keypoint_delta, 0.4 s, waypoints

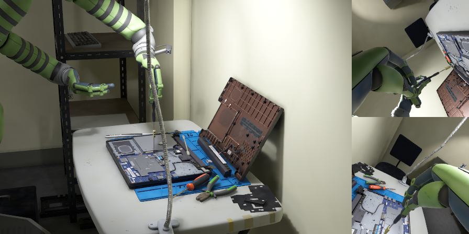R -65 404 1382, 5 93 -35, 17 -36 -92, 1, tips 17 33 147, 24 48 142, 6 50 141. L -224 397 1513, 98 0 -18, 18 -1 98, 26, tips 15 -20 147, 23 -62 144, 7 -62 144. Camera 597, 0 31 95, 100 0 0

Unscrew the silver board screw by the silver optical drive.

R483506494524498505533502517t500514499i497490495m500493497 L500500500501500504500500495t500501500i500500500m500500500
